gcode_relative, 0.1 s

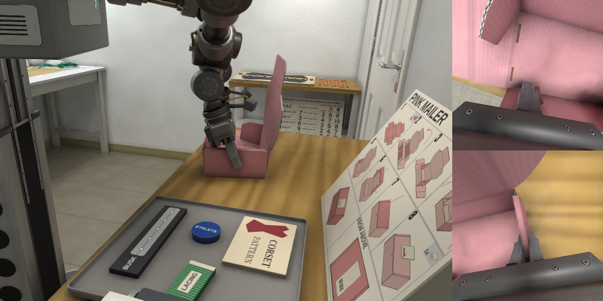R 496 -71 44, 37 -3 -93, -7 -100 0, 9. L 456 136 37, 4 -1 -100, -8 -100 1, 0. Base. Camera 430 -897 383, 4 94 -35, 100 -4 3

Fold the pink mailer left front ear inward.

T1 G91 G1 X0.0 Y0.0 Z0.0 A0.0 B0.0 C0.0 S7.5
T2 G91 G1 X4.4 Y2.5 Z7.5 A0.0 B-1.6 C0.0 S30.0
